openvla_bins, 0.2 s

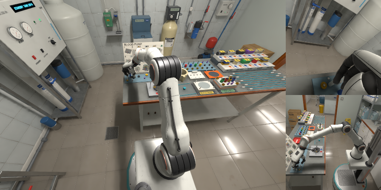R -131 -177 940, 2 63 77, -81 -44 38, 16, tips 24 40 155, 24 93 157, 9 62 105, -14 57 94, -30 55 85. Base. Camera 671, 0 -64 -77

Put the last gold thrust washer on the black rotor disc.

115 127 138 128 117 115 29 128 128 128 128 128 128 128 128 128 128 128 128 128 128 128 128 128 128
